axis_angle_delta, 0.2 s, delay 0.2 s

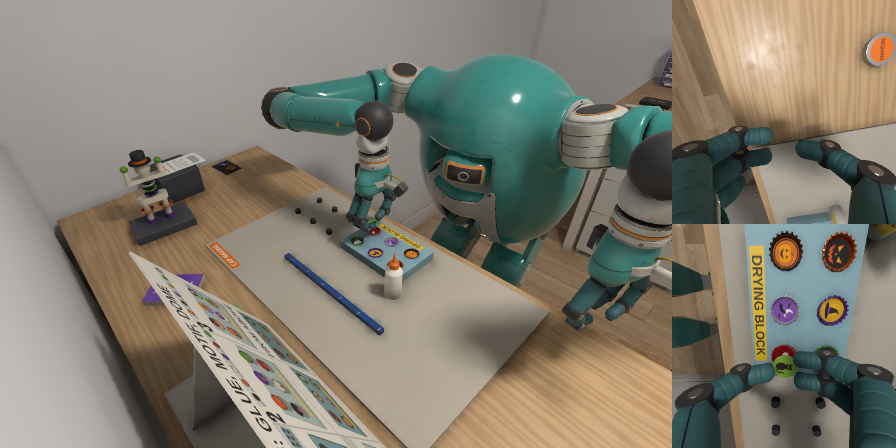R 382 -44 48, -1 0 -100, 100 7 -1, 17, tips 0 -18 129, 12 16 130, -12 17 130. L 395 389 117, 0 -1 -100, 97 -24 0, 21, tips 0 20 129, 12 -19 131, -12 -19 130. Base. Camera 880 442 557, -51 -63 -59, -75 66 -5

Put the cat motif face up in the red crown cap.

right position: -0.1 -0.1 -1.4; rotation: -0.01 0.01 1.00 4.6; gripper: 1.4; thumb: 0.0 0.2 -0.1; index: 0.0 -0.1 0.0; middle: 0.0 -0.1 0.0
left position: 0.0 0.0 0.0; gripper: 2.2; thumb: 0.0 0.0 0.0; index: 0.0 0.0 0.0; middle: 0.0 0.0 0.0
base: 0.0 0.0 0.0
